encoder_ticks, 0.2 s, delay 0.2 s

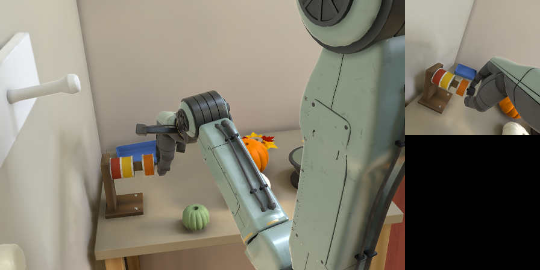R joints 6 1 122 -5 -69 23, 619 -43 118, 34 12 -93, 87 -42 26, 16, tips 19 32 149, 20 83 150, 8 53 89, -14 49 79. Torso joints 531. Camera -189 354 613, 76 -48 -44, -55 -83 -5
2115,2054,3436,1996,1267,2306,16,19,32,149,20,83,150,8,53,89,-14,49,79,531

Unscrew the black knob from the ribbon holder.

2121,2066,3427,2002,1261,2300,14,20,32,148,21,80,149,7,53,89,-14,49,79,531
